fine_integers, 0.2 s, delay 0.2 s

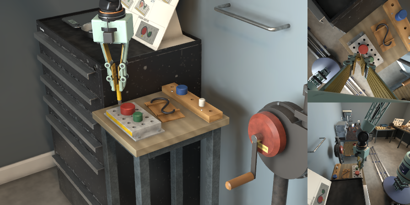R 712 30 118, 2 -1 -100, 71 -71 2, 14. Camera -7 -1423 858, 45 77 -45, 85 -52 -3
71240,2965,11841,28903,11998,187,1370

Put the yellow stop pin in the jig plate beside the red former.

70904,3086,11487,29011,12040,18,699
